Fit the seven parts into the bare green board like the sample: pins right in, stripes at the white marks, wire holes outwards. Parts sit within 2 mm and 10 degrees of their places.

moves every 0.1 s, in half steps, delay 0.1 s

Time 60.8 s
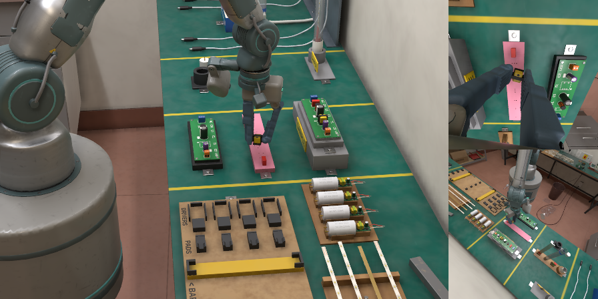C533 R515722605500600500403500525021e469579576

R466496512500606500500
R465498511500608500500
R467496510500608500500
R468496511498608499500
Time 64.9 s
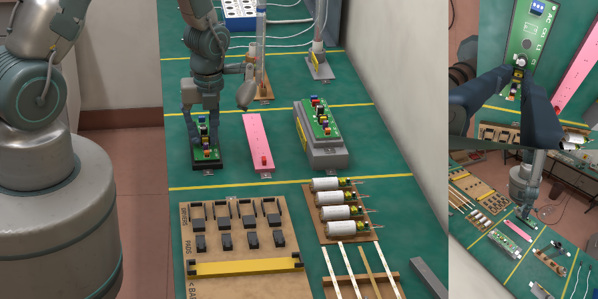C533 R491727612502600501600498509021e459576584

hold
hold
R498498500500500500510
R498498500500500500507
hold
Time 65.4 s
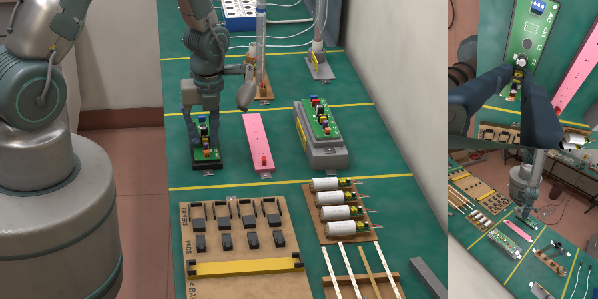C533 R491727612502600501600498509021e459576584

hold
hold
hold
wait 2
R502488498500498500500
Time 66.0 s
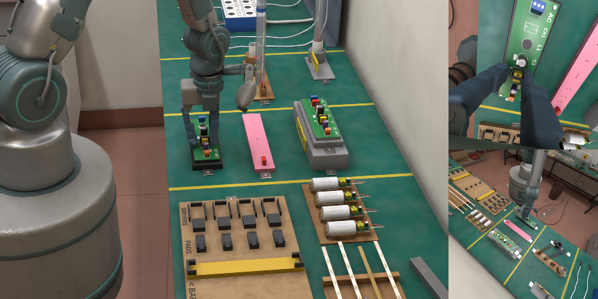C533 R491727612502600501600498509028e459576584

R506478497500492500500
R517468491500474500500
R530470487500456500500
R544478481500436500500
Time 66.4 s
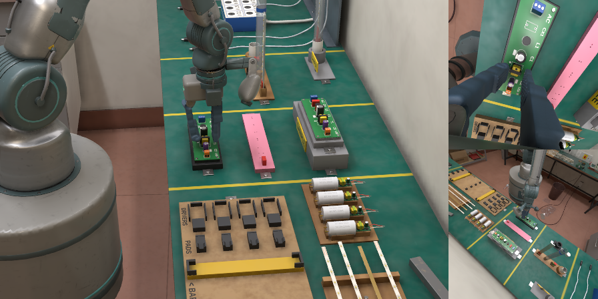C533 R493723611501600501598498520028e458574582

R552490476500420500500
R559496474500408500500
R562498471499402502500
R562498471500400500500
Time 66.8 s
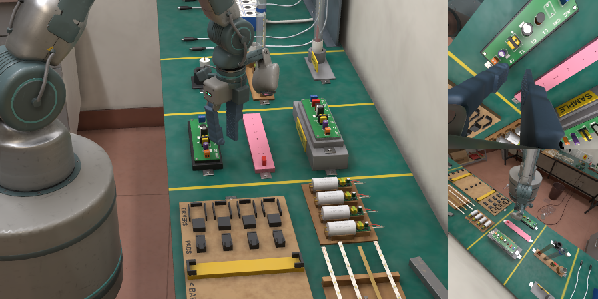C533 R506721606500600501565499576028e464576576

R562500471500402500500
R554506473499410498500
R546512476499422498500
R533518483500442498500
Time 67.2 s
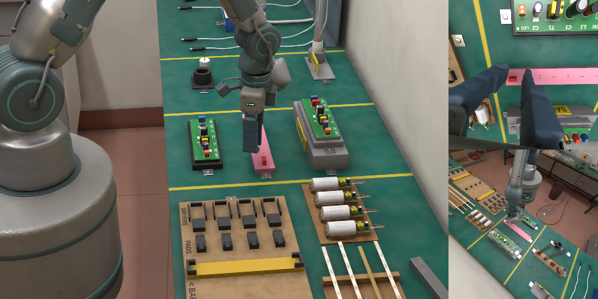C533 R517723601499600500515500599028e469578574

R523516488500462498500
R510510494500482500500
R500500498500494500500
hold
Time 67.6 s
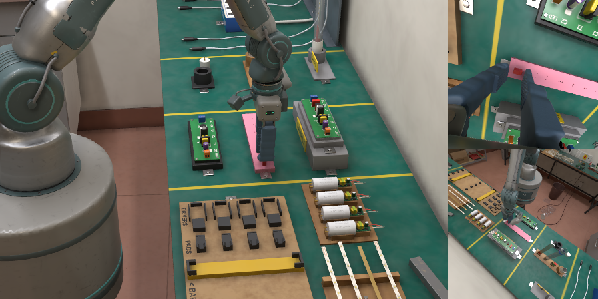C533 R521726598499600500491500600028e474582573

hold
R498498500
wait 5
R496498502
hold
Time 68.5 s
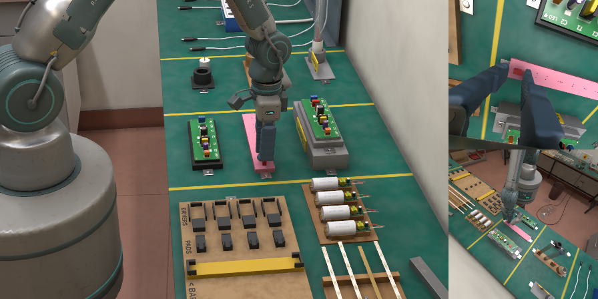C533 R521726598499600500491500600028e474582573

hold
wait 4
R498500498500500498500
R498504496
R498510496500498498500
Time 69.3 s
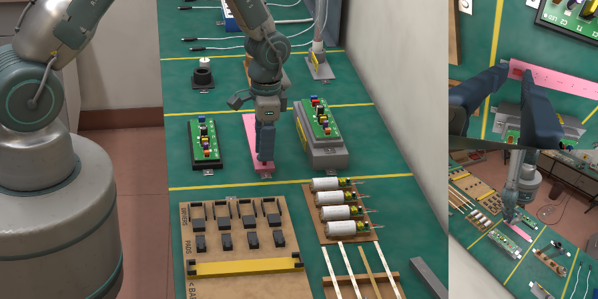C533 R521726598500600500491500600028e473582573

R498514498
R498516500
R498514500
R498508498
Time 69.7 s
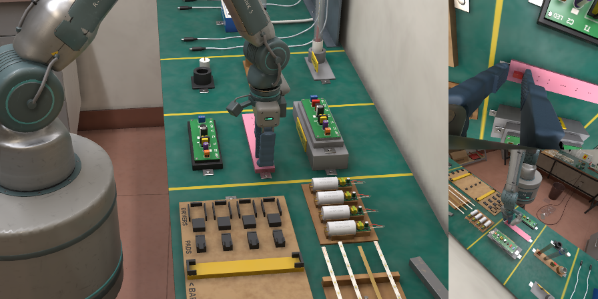C533 R521729598500600500490500600028e475583574

R498504496
hold
hold
R498498500498500500482
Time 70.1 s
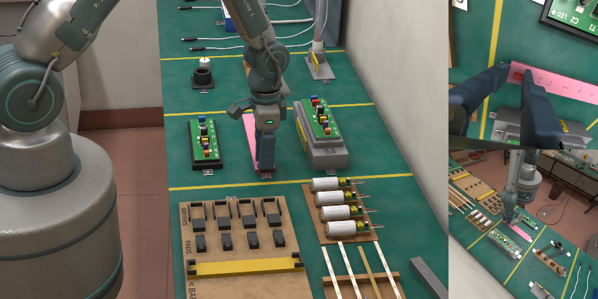C533 R521731598500600500490500600028e476584574

hold
R498498500500500500500
hold
hold
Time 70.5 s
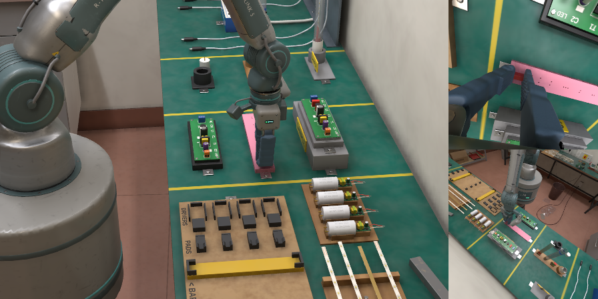C533 R521731598500600500490500600017e476585574

hold
R498496500500500500493
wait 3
R496486502500498500500
R491472505500494500500
R478454516500480498500
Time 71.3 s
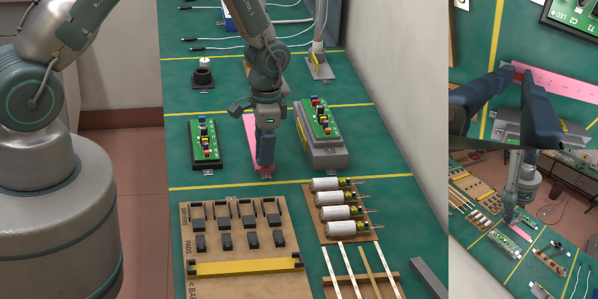C533 R521729598500600500489500599017e476584574

R464446528500462500500
R448452546500440500500
R434468558500424502500
R424484568500410500500
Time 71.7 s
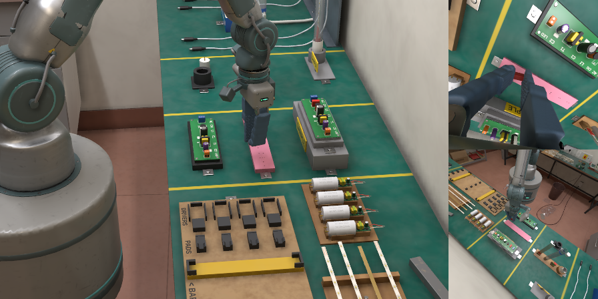C533 R513720605501600500459500591017e468577575

R418492571502404501500
R416496572502402501500
R418498571501402501500
R426500566501408502500
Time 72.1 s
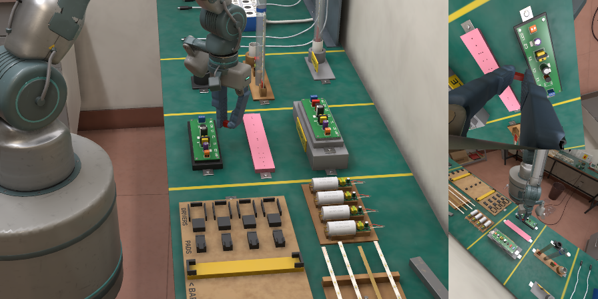C533 R497719619501600500411501546017e458575582

R435504557501420502500
R450514542500440502500
R467524529502458502500
R482528514502478502500
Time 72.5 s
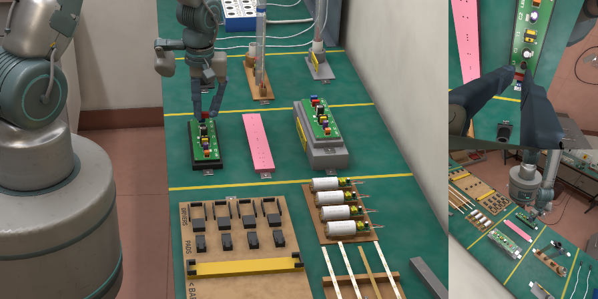C533 R485721630501600500400501497017e452575590

R494522504
R498512500
hold
hold
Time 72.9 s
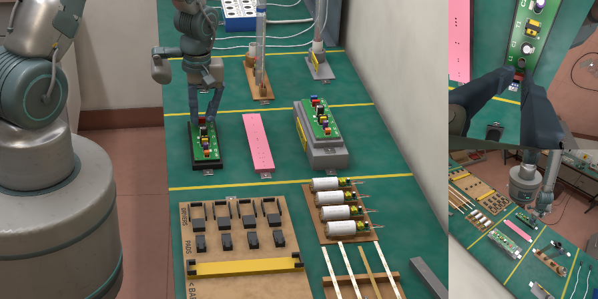C533 R484725631500600500400500490017e453578593

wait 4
R502498498
hold
hold
hold
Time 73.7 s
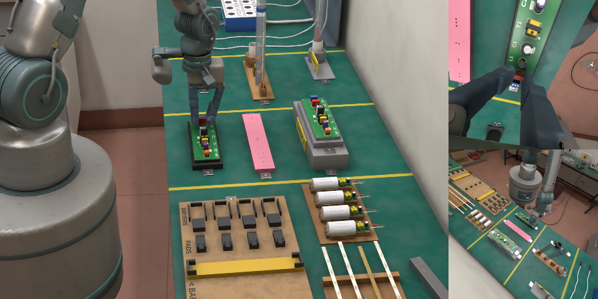C533 R484725631500600500400500491017e453578593

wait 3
R500498498
R500500496498500498500
R502504496498502498500
R500504498
R500504498
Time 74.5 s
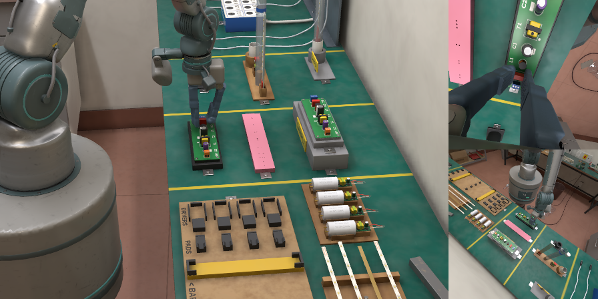C533 R485726631501600500400501491017e453579594

R498500500
R498500500
R500500500
R500502498
R500504498
R498506498
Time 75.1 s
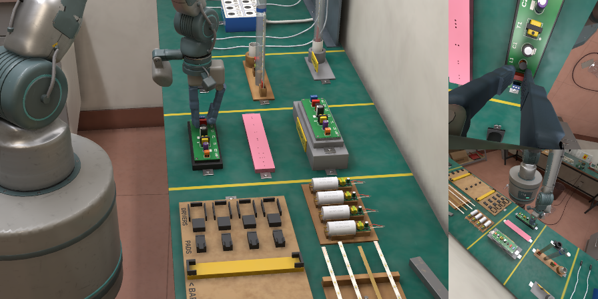C533 R485727631501600500400501492017e454579594

R500498498
hold
hold
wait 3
R498498500
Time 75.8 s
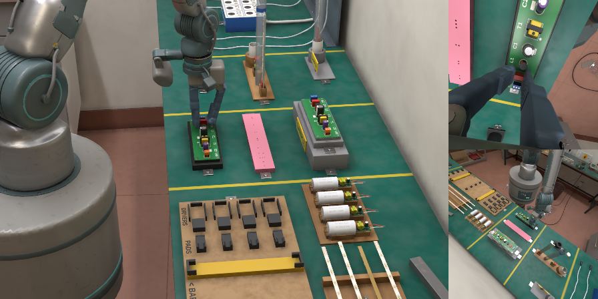C533 R485727631501600500400501492017e454579594

R496498500
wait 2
R498500498
hold
R500502498
R500504498
R500498498
hold
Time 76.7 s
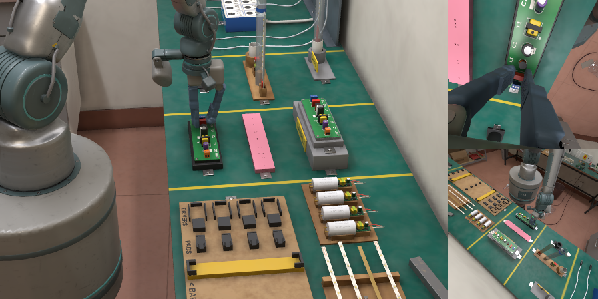C533 R485727631501600500400501492017e453579594

hold
R498498498
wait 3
R500498500
hold
hold
R498498500
hold
R496498498
R498498496
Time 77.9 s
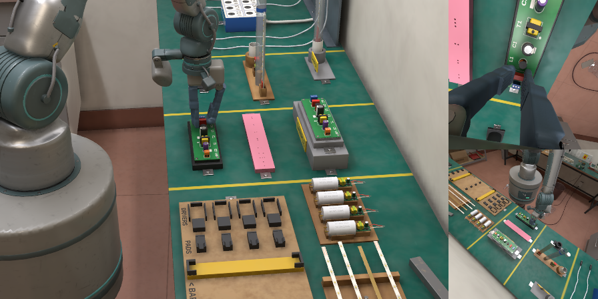C533 R484727632501600500400501492017e453579594

R500498496
hold
R500500500
hold
R498502500
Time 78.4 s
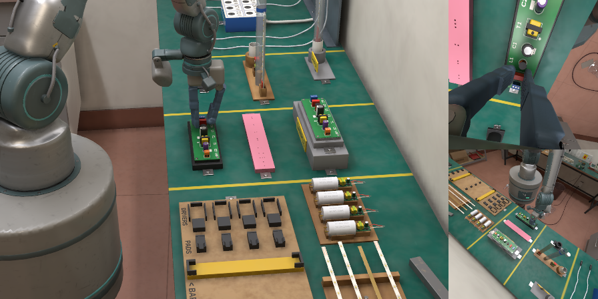C533 R484727631501600500400501492017e453579594

R498504500
R498506498
R500498498
hold
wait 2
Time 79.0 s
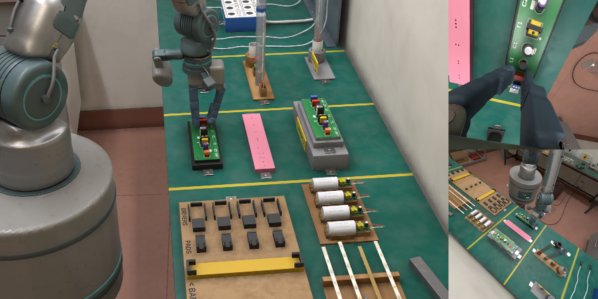C533 R485727631501600500400501492017e453579594

hold
R498498500
hold
hold
R498498498
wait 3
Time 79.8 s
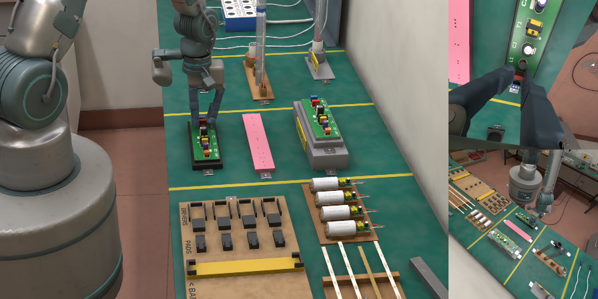C533 R484727631501600500400501492017e453579594

R500498498
R500498496
R500500496
R500500498
R500500500
R498500500
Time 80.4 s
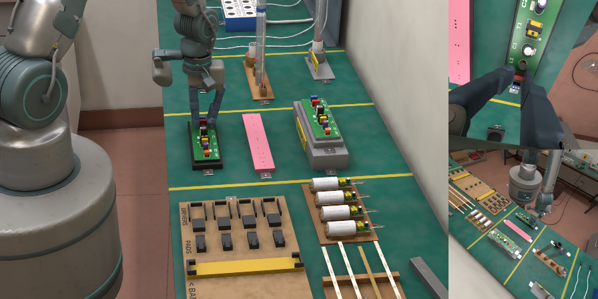C533 R485727631501600500400501492017e454579594

hold
R496500498
hold
R498500498
hold
R500502498
R500504498
R500506498
R500498498
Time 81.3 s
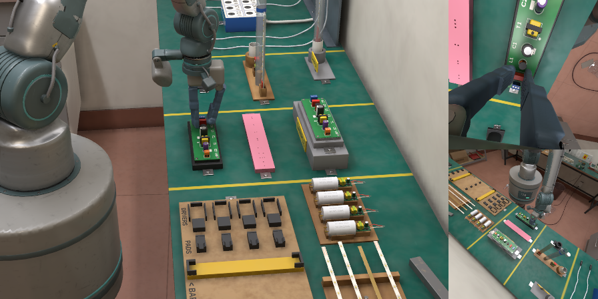C533 R484727631501600500400501492017e454579594

hold
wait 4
R498498500
R496498500
hold
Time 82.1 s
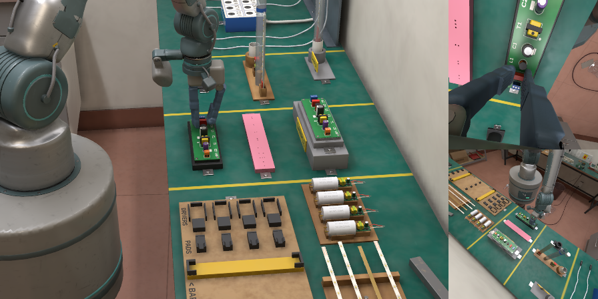C533 R485727631501600500400501492017e453579594

R498498496
hold
R502498498
hold
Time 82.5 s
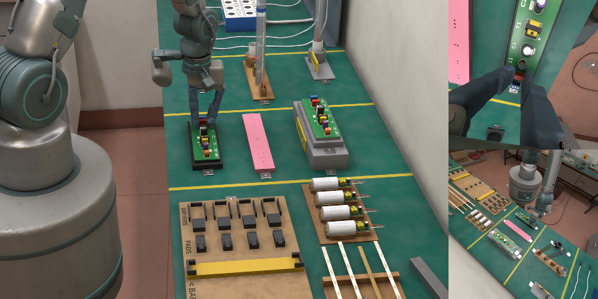C533 R484727631501600500400501491017e453579594

R500498502
R498500502
R498500500
hold
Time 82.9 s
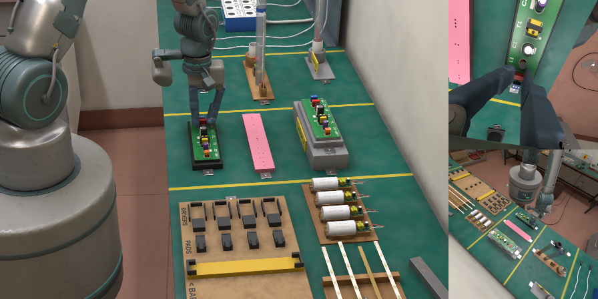C533 R485727631501600500400501492017e453579594

R498502496
R498504496
R498506496
R500498498
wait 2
R498498498
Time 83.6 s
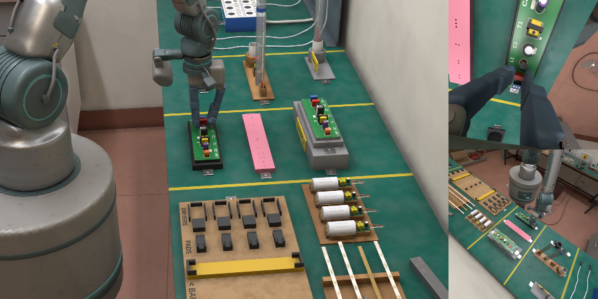C533 R485727631501600500400501492017e453579594

hold
hold
R498498498
R496498496
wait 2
R502498500
hold
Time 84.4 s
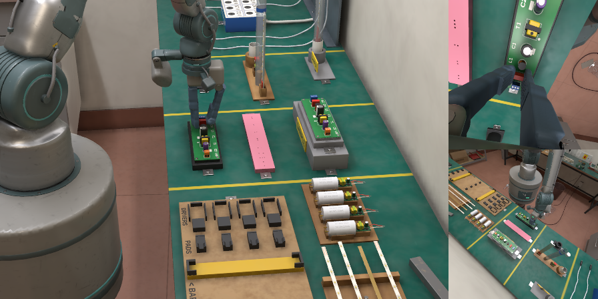C533 R484727631501600500400501492017e453579594

R500498502
R496498500
hold
R498500498
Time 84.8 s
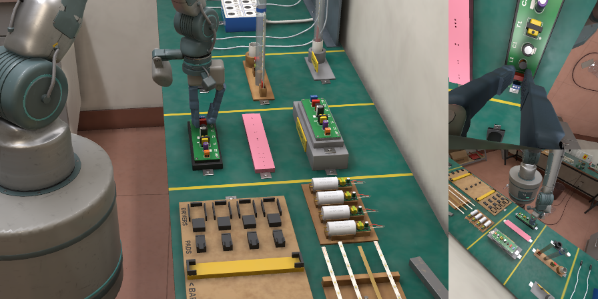C533 R484727631501600500400501492017e453579594

R500500498
R500502498
R500502498
R500502498
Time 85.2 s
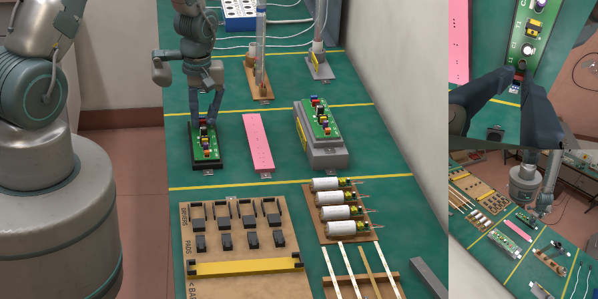C533 R484727631501600500400501492017e454579594

hold
R500500498
hold
hold
hold
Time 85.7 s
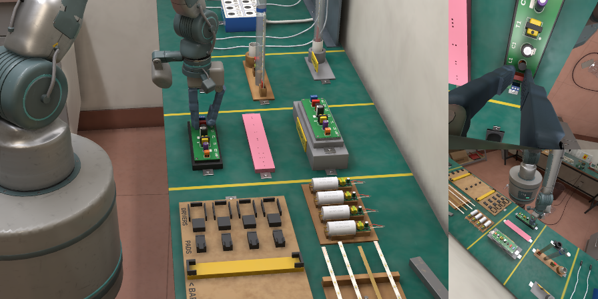C533 R484728631501600500400501492017e454580595

R500498498500500500510
R500498498500500500507
hold
hold
hold
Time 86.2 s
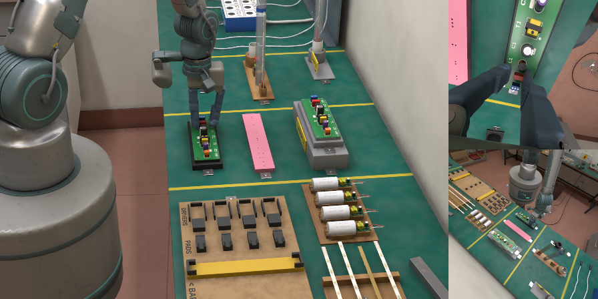C533 R484728631500600499400500491024e454580595

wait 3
R498486498
R498470498
R499448490
R502434478500500500540
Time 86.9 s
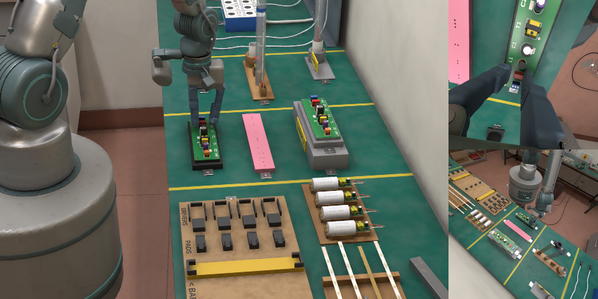C533 R484724631501600500400501492024e452576592

R507426462500500500540
R510428451500500500540
R513440447500500500532
R511458447
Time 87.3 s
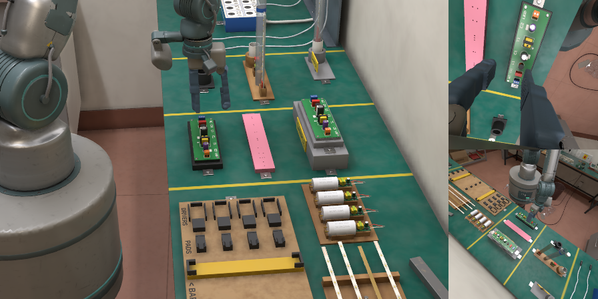C533 R486710623501600500400501491069e447567580

R510478459
R505490470
R501496484
hold
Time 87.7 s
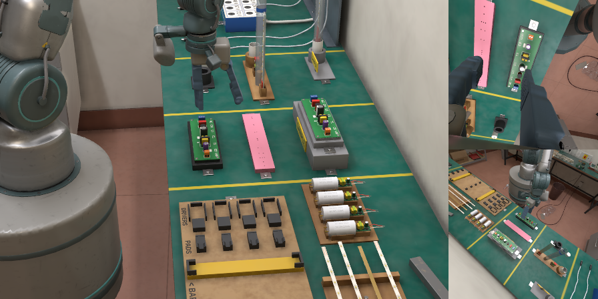C533 R488706616501600500400501492070e446565576

hold
hold
hold
hold
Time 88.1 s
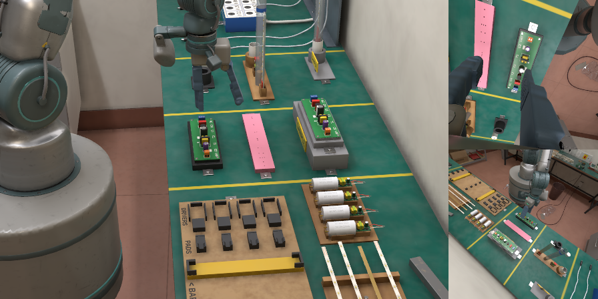C533 R488706616501600500400501492070e446565576

hold
hold
hold
hold
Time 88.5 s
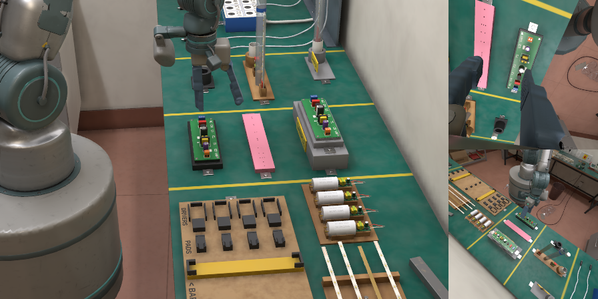C533 R488706616501600500400501492070e446565576

done
